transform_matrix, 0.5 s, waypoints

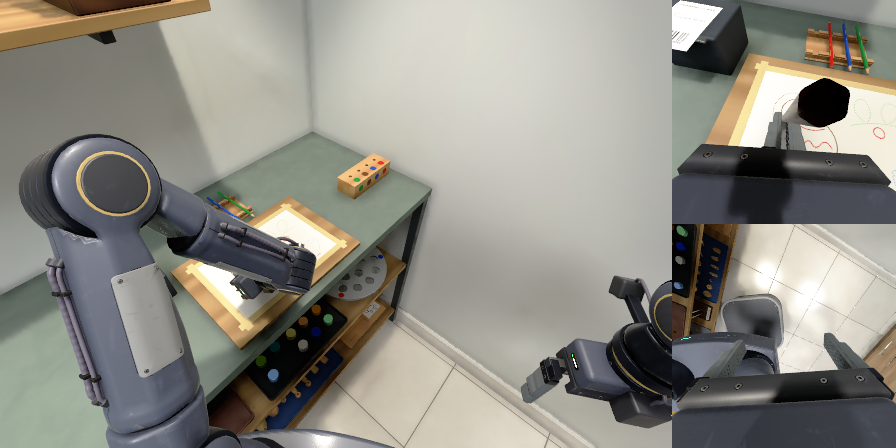R 240 -271 165, 0 0 -100, 0 -100 0, 110. L 426 315 40, 30 72 -63, 92 -38 0, 6. Base. Camera 51 16 627, 69 14 -71, 20 -98 0
right matrix: 1.000 0.000 -0.002 0.240 0.000 -1.000 0.000 -0.271 -0.002 0.000 -1.000 0.165; gripper: 0.110
left matrix: 0.244 0.923 0.298 0.426 0.581 -0.385 0.717 0.315 0.776 -0.002 -0.630 0.040; gripper: 0.006
base: 0.000 0.000 0.000

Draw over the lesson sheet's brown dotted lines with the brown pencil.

right matrix: 1.000 0.000 -0.001 0.241 0.000 -1.000 0.000 -0.271 -0.001 0.000 -1.000 0.165
left matrix: 0.253 0.922 0.295 0.430 0.596 -0.388 0.703 0.307 0.762 -0.002 -0.648 0.044; gripper: 0.000
